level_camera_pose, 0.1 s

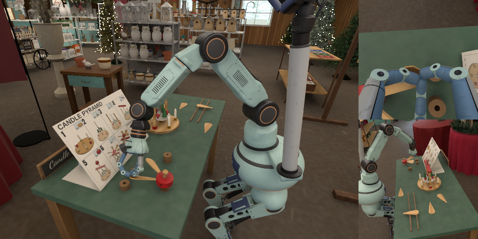R -167 551 567, -13 86 -49, -65 31 70, 1, tips 0 -5 128, 13 4 134, 0 6 127. Base. Camera 624, 1 47 88, 100 -2 0
R458638392487586451435531570001t500500500i500500500m500500500 B500500500

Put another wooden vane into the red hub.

R461633395488588454436528572020t500478507i507507500m481511508
